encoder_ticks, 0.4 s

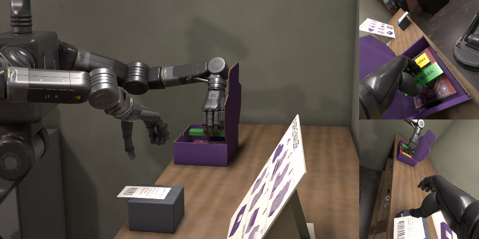R joints 43 96 -47 112 129 -46 -52, 383 -359 1017, 13 17 -98, 60 77 21, 70, tips 15 5 124, 21 89 125, 4 89 125, -12 90 122, -28 92 108. L joints 68 20 -44 47 85 -97 -83, 566 164 924, 0 0 -100, 23 97 0, 34, tips 15 -18 125, 21 -67 125, 4 -67 125, -13 -67 122, -28 -63 109. Torso joints 317. Base. Camera 498 -1721 1398, -2 97 -22, 100 1 -2
2533,3142,1516,3320,3516,1523,1459,70,15,5,124,21,89,125,4,89,125,-12,90,122,-28,92,108,2817,2279,1549,2587,3020,949,1099,34,15,-18,125,21,-67,125,4,-67,125,-13,-67,122,-28,-63,109,317,0,0,2048

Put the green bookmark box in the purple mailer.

2533,3142,1515,3320,3516,1523,1459,70,15,4,124,21,89,125,4,88,125,-12,90,122,-28,92,108,2790,2267,1546,2555,3005,982,1058,20,14,-37,121,21,-59,123,4,-61,123,-12,-63,121,-28,-63,109,317,0,0,2048
